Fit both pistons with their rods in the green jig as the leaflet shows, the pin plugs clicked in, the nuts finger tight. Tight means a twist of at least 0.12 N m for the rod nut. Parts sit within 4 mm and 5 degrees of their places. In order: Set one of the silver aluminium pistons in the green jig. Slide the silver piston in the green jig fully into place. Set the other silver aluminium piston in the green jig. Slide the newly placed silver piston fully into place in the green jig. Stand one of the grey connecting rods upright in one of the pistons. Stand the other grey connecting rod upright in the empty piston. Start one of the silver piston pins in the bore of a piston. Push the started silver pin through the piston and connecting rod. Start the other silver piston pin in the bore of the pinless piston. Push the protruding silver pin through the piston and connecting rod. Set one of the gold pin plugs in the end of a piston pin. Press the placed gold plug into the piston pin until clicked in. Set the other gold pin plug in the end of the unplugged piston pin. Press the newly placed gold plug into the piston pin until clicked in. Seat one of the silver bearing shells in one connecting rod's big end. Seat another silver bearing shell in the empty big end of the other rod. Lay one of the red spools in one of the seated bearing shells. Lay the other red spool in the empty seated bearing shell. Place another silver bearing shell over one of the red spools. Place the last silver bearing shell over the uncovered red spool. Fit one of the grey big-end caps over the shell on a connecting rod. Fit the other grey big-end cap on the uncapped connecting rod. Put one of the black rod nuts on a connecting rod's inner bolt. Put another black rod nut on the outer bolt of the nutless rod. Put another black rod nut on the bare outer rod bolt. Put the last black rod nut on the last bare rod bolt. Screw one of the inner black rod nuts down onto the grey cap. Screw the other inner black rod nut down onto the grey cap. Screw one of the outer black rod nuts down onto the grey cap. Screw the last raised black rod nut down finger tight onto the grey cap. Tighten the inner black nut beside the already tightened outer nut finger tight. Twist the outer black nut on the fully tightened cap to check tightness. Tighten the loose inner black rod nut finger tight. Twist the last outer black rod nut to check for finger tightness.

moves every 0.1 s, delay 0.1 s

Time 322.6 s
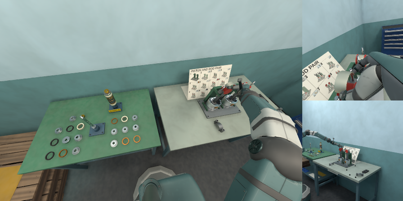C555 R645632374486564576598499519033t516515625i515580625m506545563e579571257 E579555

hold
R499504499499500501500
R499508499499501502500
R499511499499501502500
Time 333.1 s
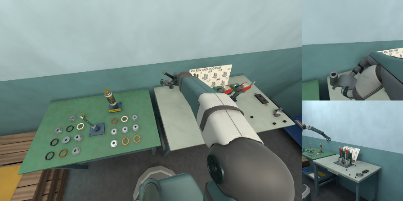C555 R524619377457586527553500585017t516524624i516567625m506545563e537550252 E579555

R464480513500495500500
R476486509501497500500
R488493504
R495496501
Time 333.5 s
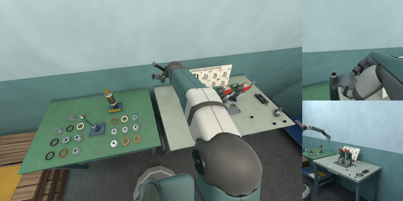C555 R514613381456586524548500587017t516524624i516567625m506545563e533552255 E579555

R499498499500500500500
hold
hold
hold
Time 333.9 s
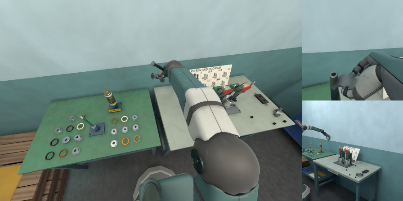C555 R513613381456586524548500588017t516524624i516567625m506545563e533552255 E579555

B502500500
B506500500
B511500500
B515500500
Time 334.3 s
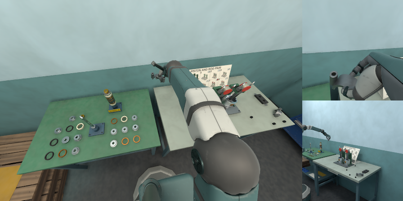C555 R513613381456586524548500588017t516524624i516567625m506545563e533552255 E579555

B519500500
Rt501520495 B524500500
B528500500
B532500500
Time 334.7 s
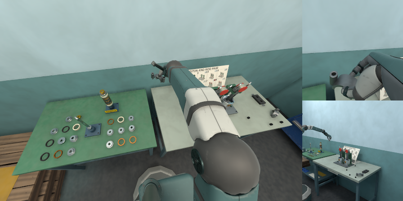C555 R513613381456586524548500588017t516524624i516567625m506545563e533552255 E579555

B537500500
B541500500
B544500500
B548500500
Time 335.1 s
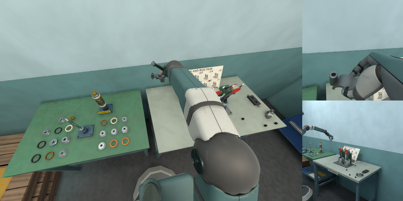C555 R513613381456586524548500588017t515524624i516567625m506545563e533552255 E579555

B551500500
B555500500
B558500500
B562500500
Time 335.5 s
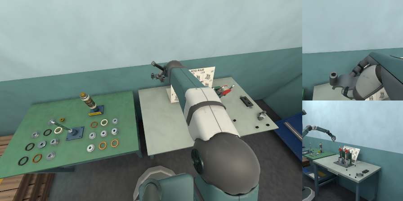C555 R513613381456586524548500588017t515524624i516567625m506545563e533552255 E579555

B564500500
B567500499
B569500499
B571500500
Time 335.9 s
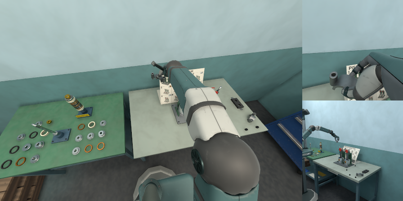C555 R513613381456586524548500588017t515524624i516567625m506545563e533552255 E579555

B573500500
Rt504520494 B575500500
B577500500
B578500500
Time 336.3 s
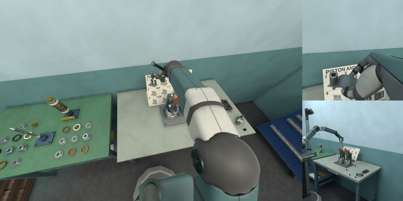C555 R513613381456586524548500588017t516524624i516567625m506545563e533552255 E579555

B579500500
B580500500
B580500500
B581500499
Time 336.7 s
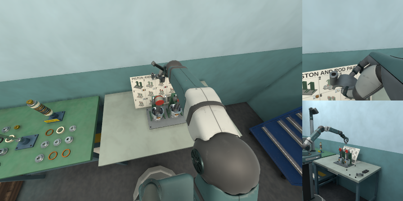C555 R513613381456586524548500588017t517524624i516567625m506545563e533552255 E579555

B581500499
B581500500
B580500500
B580500500
